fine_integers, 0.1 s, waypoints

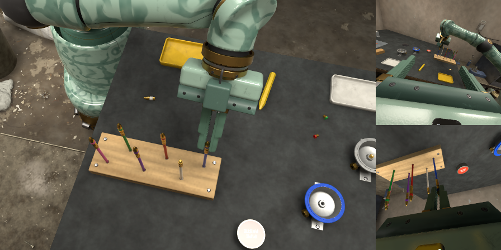R 733 -100 140, 37 -47 -80, 79 61 1, 7. L 456 259 240, 67 -74 -10, -74 -67 6, 110. Camera 860 -239 627, -32 24 -92, 60 80 0
73307,-10038,14041,11197,22834,-3611,703,45574,25923,23979,18320,-7438,16098,11000

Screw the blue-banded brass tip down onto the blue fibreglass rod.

73259,-10142,14043,11314,22789,-3517,492,45432,25847,24100,18221,-7530,16081,11000
